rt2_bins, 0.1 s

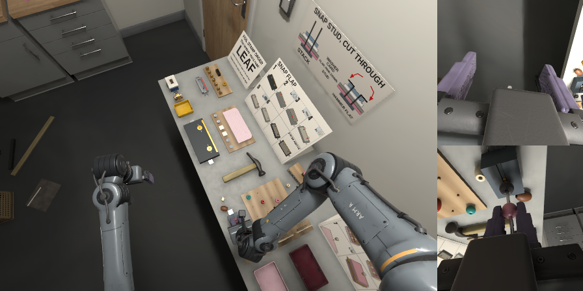R 232 -86 91, 47 8 -88, -17 99 0, 20. L 420 261 264, 0 0 -100, 0 -100 0, 94. Base. Camera 215 -9 1043, 36 -6 -93, -17 -99 0

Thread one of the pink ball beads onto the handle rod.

0 128 128 123 128 128 128 150 128 128 128 128 128 128 0 128 128 128
